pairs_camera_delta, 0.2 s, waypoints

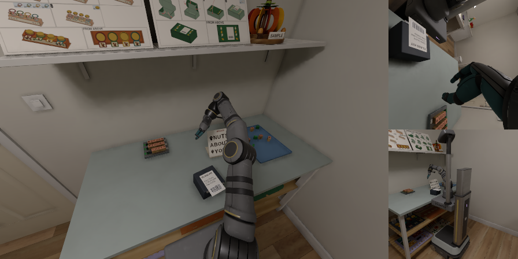R 22 34 710, -41 65 64, -42 49 -76, 18, tips 12 18 104, 13 61 105, 5 36 62. Base. Camera 676, 0 -79 -62

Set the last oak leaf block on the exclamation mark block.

position x=+0 y=+0 z=-1 rotation rx=+0.0 ry=+0.0 rz=+0.0 thumb thumb_x=+0 thumb_y=+0 thumb_z=+0 index index_x=+0 index_y=-1 index_z=+0 middle middle_x=+0 middle_y=+1 middle_z=-1 | base forward=-1 left=-37 turn_left=+0.0
